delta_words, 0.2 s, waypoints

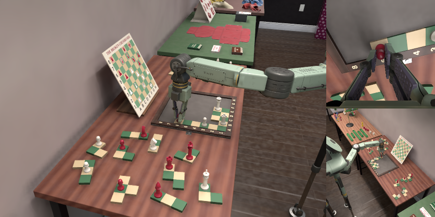R 74 682 1040, 0 100 0, 85 0 -53, 15. Base. Camera 731, 0 53 85, 100 -1 0

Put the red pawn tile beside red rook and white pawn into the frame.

R down 1 open 10
